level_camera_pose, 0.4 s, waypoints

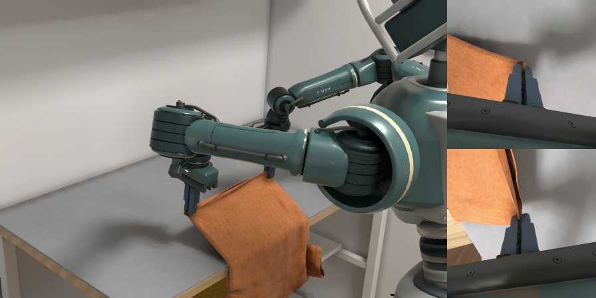R 147 673 1529, -8 99 6, -74 -11 67, 3. L -54 673 1308, -8 99 7, -73 -10 67, 3. Base. Camera 1545, 1 37 93, 100 -4 0
R537668632492599506426489567003 L486668577492599507427490567003 B500500500

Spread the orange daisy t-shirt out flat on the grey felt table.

R529671640492600506426490567000 L478671584492599507427490567002
